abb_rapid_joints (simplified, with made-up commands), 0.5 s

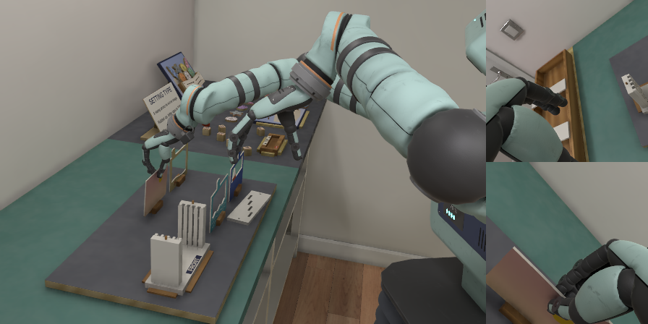R joints 95 78 -93 83 89 -62 77, 629 -411 115, 0 0 -100, 92 -39 0, 0, tips 13 33 104, 17 43 103, 4 44 104. L joints 122 42 -67 101 123 -120 126, 462 -15 327, 0 0 -100, -100 0 0, 81, tips 13 10 103, 18 -89 104, 3 -90 105. Torso joints 224. Base. Camera 624 697 622, -16 -91 -39, -99 15 6
T_ROB_R: MoveAbsJ [94.8,77.6,-93.4,83.4,89.1,-62.4,77.1], v10, fine, tool0;
T_ROB_R: g_MoveTo 0.0;
T_ROB_R: Set_thumb [12.6,32.6,104.4];
T_ROB_R: Set_index [16.9,43.4,103.4];
T_ROB_R: Set_middle [3.8,44.1,104.0];
T_ROB_L: MoveAbsJ [121.6,41.6,-67.0,100.7,123.4,-119.9,125.9], v10, fine, tool0;
T_ROB_L: g_MoveTo 80.6;
T_ROB_L: Set_thumb [12.7,10.3,103.3];
T_ROB_L: Set_index [17.8,-89.1,104.2];
T_ROB_L: Set_middle [3.4,-89.6,105.2];
Set_torso [224.2];
Set_base [0.0,0.0,0.0];

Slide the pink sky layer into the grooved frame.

T_ROB_R: MoveAbsJ [105.1,77.6,-90.8,83.6,100.0,-77.4,78.1], v200, fine, tool0;
T_ROB_R: Set_thumb [13.9,49.7,97.5];
T_ROB_R: Set_index [17.2,33.3,100.7];
T_ROB_R: Set_middle [3.8,41.5,103.0];
T_ROB_L: MoveAbsJ [121.5,41.6,-67.0,100.6,123.4,-119.9,125.8], v10, fine, tool0;
Set_base [-0.1,0.1,0.0];
